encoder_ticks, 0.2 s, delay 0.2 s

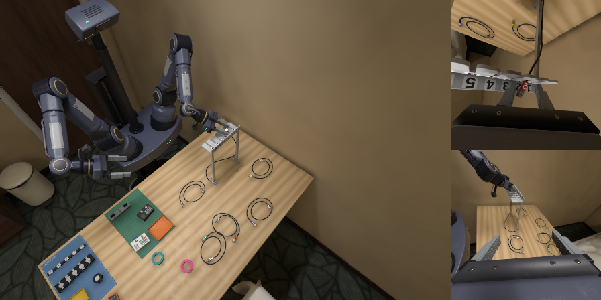R joints 36 -12 -7 114 48 82 47, 341 -282 420, 51 74 -43, 86 -42 29, 110. L joints -12 19 14 124 -103 61 121, 505 201 319, 76 40 -50, -47 88 0, 40. Torso joints 551. Base. Camera 1005 -474 1271, -36 48 -80, 80 59 -1
2459,1907,1967,3344,2593,2984,2585,110,1911,2269,2208,3454,874,2739,3423,40,551,0,0,2048

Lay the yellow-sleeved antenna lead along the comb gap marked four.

2459,1907,1967,3344,2593,2984,2585,110,1841,2183,2263,3463,1016,2808,3337,40,551,0,0,2048
